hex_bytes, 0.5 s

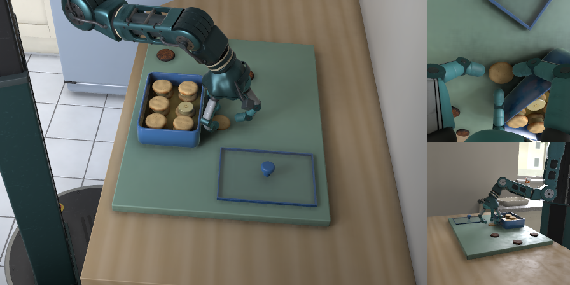R 57 890 934, -1 100 1, -100 -1 6, 48, tips 0 -32 136, 28 16 137, -28 16 137. Base. Camera 1829, 3 72 70, 100 -4 0

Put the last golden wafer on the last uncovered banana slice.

7F57F4878800800800ADE800800800800800800800800800800800800
